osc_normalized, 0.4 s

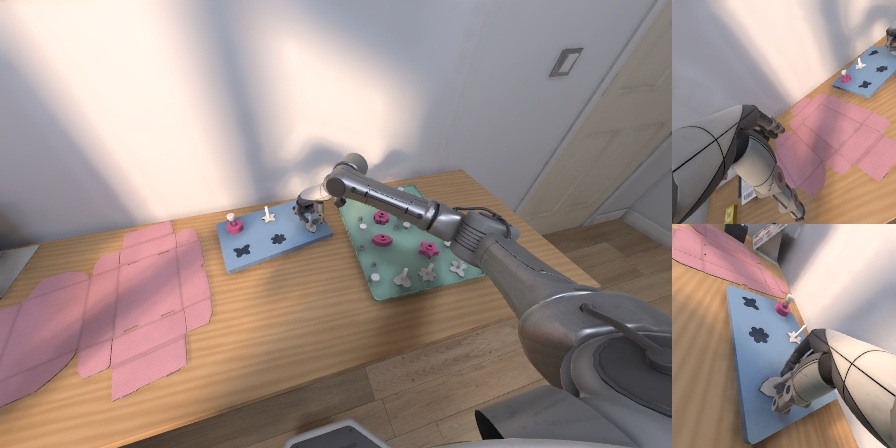R 708 -90 41, 1 5 -100, 49 87 5, 1, tips 18 38 122, 19 64 124, 7 48 69, -11 46 62. L 380 501 325, 0 0 -100, -100 0 0, 104, tips 9 10 133, 25 -112 135, 7 -113 135, -11 -113 131. Base. Head -15 44. Camera 133 -19 596, 69 -18 -70, -26 -97 0

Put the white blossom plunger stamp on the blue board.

[-0.009, -0.009, 0.142, 0.000, 0.000, 0.000, 0.75, -0.008, -0.053, 0.001, -0.007, 0.053, 0.001, 0.000, -0.008, 0.057, 0.000, -0.002, 0.038, 0.000, 0.000, 0.000, 0.000, 0.000, 0.000, -1.00, 0.000, 0.000, 0.000, 0.000, 0.000, 0.000, 0.000, 0.000, 0.000, 0.000, 0.000, 0.000, 0.000, 0.000, 0.000, 0.000, 0.000]
